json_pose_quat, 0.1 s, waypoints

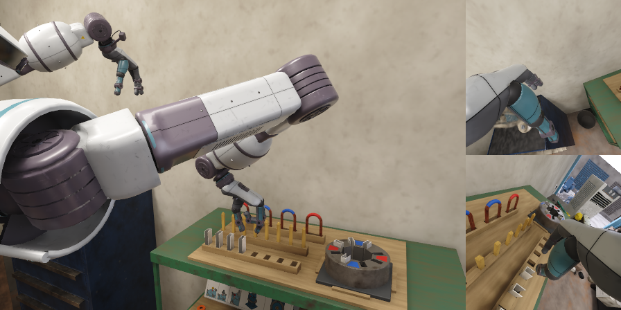R 627 -346 133, 2 0 -100, -2 -100 0, 17, tips 21 32 153, 23 84 155, 9 54 93. L 772 180 592, 0 0 -100, -100 0 0, 119, tips 21 14 152, 30 -130 154, 6 -130 154. Base. Camera -310 -596 582, 93 30 -20, 30 -95 -3
{"right": {"position": [0.627, -0.346, 0.133], "rotation": [0.001, -1.000, 0.009, -0.012], "gripper": 0.017, "thumb": [0.021, 0.032, 0.153], "index": [0.023, 0.084, 0.155], "middle": [0.009, 0.054, 0.093]}, "left": {"position": [0.772, 0.180, 0.592], "rotation": [0.001, -0.707, 0.707, 0.000], "gripper": 0.119, "thumb": [0.021, 0.014, 0.152], "index": [0.030, -0.130, 0.154], "middle": [0.006, -0.130, 0.154]}, "base": [0.000, 0.000, 0.000]}

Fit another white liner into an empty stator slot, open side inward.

{"right": {"position": [0.629, -0.328, 0.131], "rotation": [0.000, -0.996, 0.083, -0.005], "gripper": 0.016, "thumb": [0.021, 0.033, 0.153], "middle": [0.009, 0.054, 0.092]}, "left": {"position": [0.771, 0.179, 0.592], "rotation": [0.000, -0.707, 0.707, 0.000]}}
